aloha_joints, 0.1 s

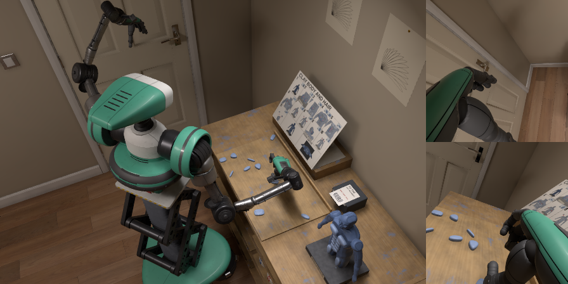R joints -9 18 48 97 86 -95 -63, 329 -409 143, 19 46 -87, 76 49 42, 30, tips 16 16 107, 16 78 108, 7 44 74, -10 40 66, -21 39 59. L joints 106 57 -46 96 79 -115 32, 431 306 629, 0 0 -100, -100 0 0, 96, tips 15 12 123, 21 -106 124, 4 -106 125, -13 -107 122, -28 -104 102. Torso joints 331. Base. Camera -758 -822 1633, 56 37 -74, 47 -88 -9
[1.856, 0.994, -0.804, 1.677, 1.380, -2.003, 0.556, 1.00, 0.015, 0.012, 0.123, 0.021, -0.106, 0.124, 0.004, -0.106, 0.125, -0.013, -0.107, 0.122, -0.028, -0.104, 0.102, -0.156, 0.317, 0.833, 1.692, 1.495, -1.660, -1.099, 0.31, 0.016, 0.016, 0.107, 0.016, 0.078, 0.108, 0.007, 0.044, 0.074, -0.010, 0.040, 0.066, -0.021, 0.039, 0.059, 0.331, 0.000, 0.000, 0.000]

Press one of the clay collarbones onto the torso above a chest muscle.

[1.856, 0.995, -0.804, 1.676, 1.380, -2.003, 0.556, 1.00, 0.015, 0.012, 0.123, 0.021, -0.106, 0.124, 0.004, -0.106, 0.125, -0.013, -0.107, 0.122, -0.028, -0.104, 0.102, -0.065, 0.362, 0.612, 1.641, 1.405, -1.642, -1.277, 0.31, 0.016, 0.016, 0.107, 0.016, 0.078, 0.108, 0.007, 0.044, 0.074, -0.010, 0.040, 0.066, -0.021, 0.039, 0.059, 0.331, 0.000, 0.000, 0.000]
